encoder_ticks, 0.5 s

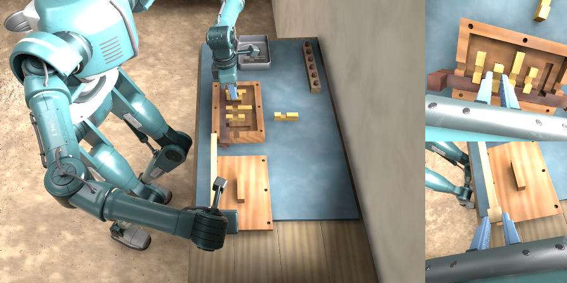R joints 77 51 -77 56 -64 98 -104, 511 -345 890, -21 55 -81, 94 34 -1, 23. L joints 75 30 -81 112 70 -98 99, 419 87 872, 15 6 -99, 34 -94 0, 15. Torso joints 341. Base. Camera 714 -782 1756, -25 58 -77, 94 34 -5
2920,2632,1178,2681,1323,3165,864,23,2907,2388,1125,3328,2839,932,3180,15,341,0,0,2048

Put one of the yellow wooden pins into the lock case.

2920,2632,1178,2681,1324,3166,864,7,2894,2385,1106,3338,2802,942,3190,7,341,0,0,2048
